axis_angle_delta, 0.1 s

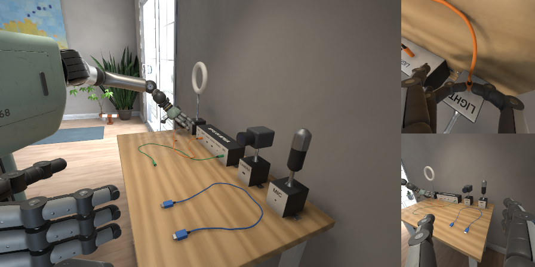R 420 -232 274, 56 82 -7, 83 -56 4, 126, tips 0 -75 145, 23 74 147, 0 74 147, -23 74 147. L 419 677 40, 69 -3 -72, -44 77 -46, 5, tips 0 14 129, 23 -77 145, 0 -9 131, -23 -77 145. Base. Camera 581 -414 426, -6 93 -35, 99 9 6

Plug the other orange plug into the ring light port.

right position: 0.0 0.0 0.0; rotation: 0.52 -0.86 0.04 0.1
left position: 0.2 0.2 0.0; gripper: 0.0; thumb: 0.0 -1.2 -0.8; index: 0.0 0.0 0.0; middle: 0.0 1.9 -1.4; ring: 0.0 0.0 0.0
base: 0.0 0.0 0.0
